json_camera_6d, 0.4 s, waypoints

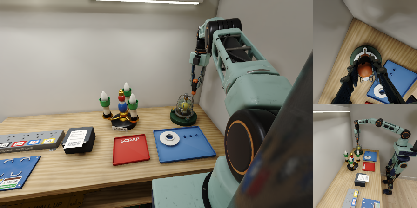R 240 -126 901, -2 85 53, 77 35 -53, 31. Base. Camera 580, 2 -86 -51
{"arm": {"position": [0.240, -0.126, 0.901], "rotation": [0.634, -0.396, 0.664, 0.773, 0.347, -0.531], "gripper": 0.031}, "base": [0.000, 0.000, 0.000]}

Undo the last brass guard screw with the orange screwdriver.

{"arm": {"position": [0.239, -0.123, 0.903], "rotation": [-0.280, -0.510, 0.813, 0.960, -0.130, 0.249], "gripper": 0.000}, "base": [0.000, 0.000, 0.000]}
